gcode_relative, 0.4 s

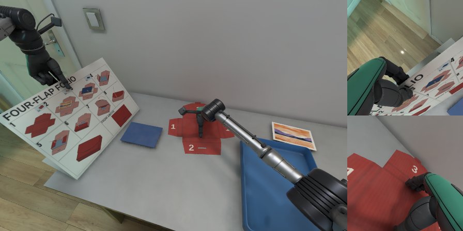R 631 -79 775, 1 0 -100, 100 2 1, 96, tips 15 -12 123, 21 106 124, 4 105 125, -13 107 122, -28 104 102. L 585 437 1004, -17 -47 -87, -35 -79 50, 1, tips 16 -39 125, 24 -56 125, 7 -55 126, -10 -43 56, -22 -41 51. Base. Head 4 38. Camera 132 6 1317, 72 6 -70, 7 -100 -1

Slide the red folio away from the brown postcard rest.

T1 G91 G1 X-21.7 Y9.3 Z-0.6 A0.3 B0.1 C-2.6 S96.0
T2 G91 G1 X7.8 Y15.4 Z36.8 A0.0 B-0.2 C-0.7 S26.1
T2 M100 (thumb) 0.0 14.1 0.1
T2 M100 (index) 0.2 -14.6 0.2
T2 M100 (middle) -1.1 -14.7 0.3
T2 M100 (ring) 0.4 1.1 3.8
T2 M100 (little) -0.4 1.1 2.5
